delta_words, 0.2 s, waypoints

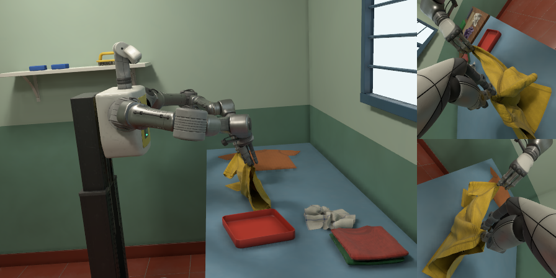R 143 497 1668, 31 95 5, -8 -3 100, 0, tips 20 54 130, 27 64 137, 7 58 134, -11 53 131. L 120 499 1951, 32 95 -5, -2 6 100, 0, tips 21 -60 129, 29 -62 138, 6 -45 130, -11 -52 131. Base. Camera 1482, -2 22 98, 100 7 0

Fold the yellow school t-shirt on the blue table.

R right 2 down 1 tipaway 0t503529482i493470485m499489494r500500500 L right 2 down 2 tipaway 0t503473482i489533484m500501499r500500500 B500500500
